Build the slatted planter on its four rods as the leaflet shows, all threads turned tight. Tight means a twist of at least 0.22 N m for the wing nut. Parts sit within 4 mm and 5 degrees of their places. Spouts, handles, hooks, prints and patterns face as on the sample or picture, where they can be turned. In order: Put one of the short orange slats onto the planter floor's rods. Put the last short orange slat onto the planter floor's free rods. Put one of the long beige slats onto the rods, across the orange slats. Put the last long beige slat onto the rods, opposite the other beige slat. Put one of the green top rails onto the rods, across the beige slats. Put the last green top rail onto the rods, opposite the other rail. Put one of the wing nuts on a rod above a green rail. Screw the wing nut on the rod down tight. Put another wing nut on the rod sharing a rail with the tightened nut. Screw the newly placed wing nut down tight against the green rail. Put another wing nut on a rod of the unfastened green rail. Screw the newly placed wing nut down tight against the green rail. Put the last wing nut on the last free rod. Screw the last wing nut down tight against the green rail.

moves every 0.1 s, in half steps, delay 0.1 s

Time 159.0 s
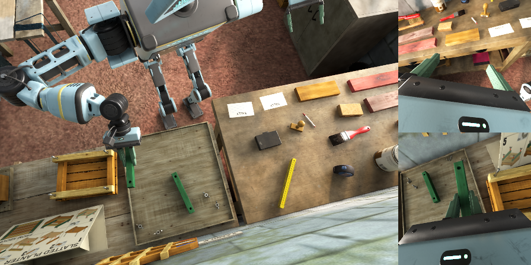C570 R447699293510572431401500486021e366658349 L625691441525558422408538499110e569716514

R398488489
R396492490
R396496490
R396498490
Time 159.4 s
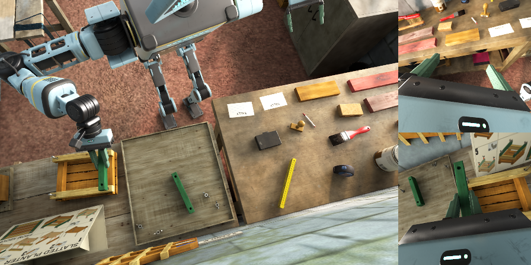C570 R424696290510572431401500486021e355668370 L625691441525558422408538499110e569716514

R398500491501502502500e486532571
R399502493e492532562
R401506494
R414508495
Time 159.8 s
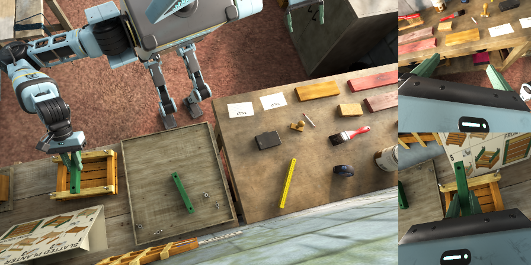C570 R402696288509573432401500487021e351675385 L625691441525558422408538499110e569716514

R431510496
R456508497
R473506498e500508512
Re500508504
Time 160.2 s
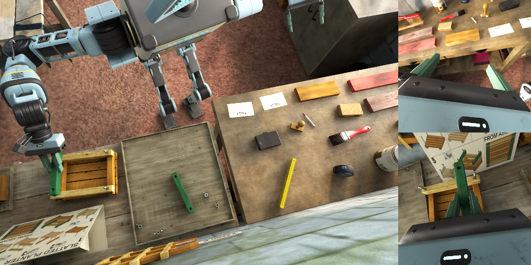C570 R387698287509572432401500487021e350677393 L625691441525558422408538499110e569716514

R497500499
hold
hold
hold
R493502497
